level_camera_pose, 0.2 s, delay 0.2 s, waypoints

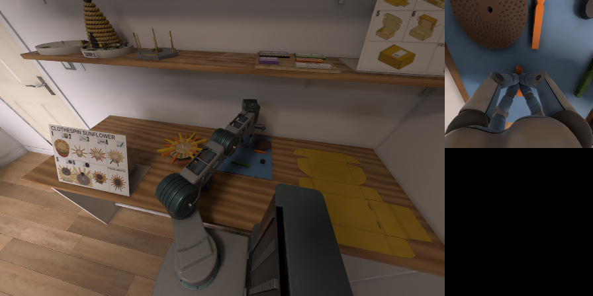R 138 635 702, 0 100 0, -85 0 -53, 6, tips 0 -10 159, 11 0 159, 0 15 158, -12 0 160. Base. Head -78 44. Camera 675, 0 69 72, 100 0 0
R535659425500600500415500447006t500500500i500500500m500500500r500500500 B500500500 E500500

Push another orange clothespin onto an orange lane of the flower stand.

R534657426500600500416500446000t500515492i479500487m500478489r524500486
